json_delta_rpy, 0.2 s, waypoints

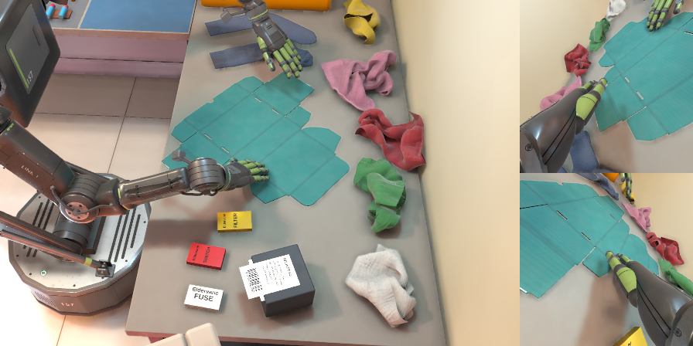R 586 -162 751, 1 -1 -100, 57 82 0, 29, tips 56 104 75, 27 143 97, 4 153 102, -18 145 97, -39 121 88. L 653 265 824, -2 2 -100, -76 65 3, 29, tips 56 -104 74, 27 -143 97, 4 -153 102, -18 -145 98, -40 -121 87. Base. Camera 699 -933 1853, -3 61 -79, 100 6 0

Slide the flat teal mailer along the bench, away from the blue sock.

{"right": {"position": {"x": -2.7, "y": -0.8, "z": -8.4}, "rotation": {"roll": -1.7, "pitch": 2.7, "yaw": -0.3}, "grip": 0.15, "index": {"index_x": -0.1, "index_y": -0.1, "index_z": 0.1}, "middle": {"middle_x": 0.2, "middle_y": -12.1, "middle_z": 11.2}, "ring": {"ring_x": -0.2, "ring_y": 0.4, "ring_z": -0.8}, "little": {"little_x": -0.3, "little_y": 1.6, "little_z": -2.5}}, "left": {"position": {"x": -13.3, "y": -21.5, "z": -37.7}, "rotation": {"roll": 0.9, "pitch": 0.7, "yaw": -7.8}, "thumb": {"thumb_x": -0.1, "thumb_y": -0.4, "thumb_z": -0.5}, "index": {"index_x": 0.0, "index_y": 0.6, "index_z": 0.5}, "middle": {"middle_x": -0.1, "middle_y": -1.0, "middle_z": 0.0}, "ring": {"ring_x": -0.1, "ring_y": -0.1, "ring_z": -0.2}, "little": {"little_x": -0.2, "little_y": -2.8, "little_z": -3.9}}, "base": {"forward": 0.1, "left": 0.0, "turn_left": 0.0}}
